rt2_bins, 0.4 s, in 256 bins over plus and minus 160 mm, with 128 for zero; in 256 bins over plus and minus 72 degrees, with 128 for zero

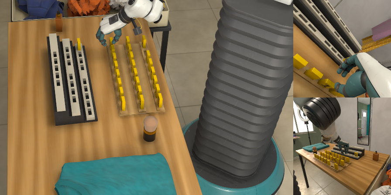R 239 -537 88, -19 -17 -97, 64 -77 1, 21, tips 15 29 124, 24 65 126, 6 64 126, -10 40 66, -21 40 59. Base. Camera 1541 267 1322, -64 -30 -71, -48 87 6

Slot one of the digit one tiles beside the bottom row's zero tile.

0 125 138 127 128 128 127 199 128 128 128 128 128 128 128 128 128 128 128 128 128 127 128 128 128 128
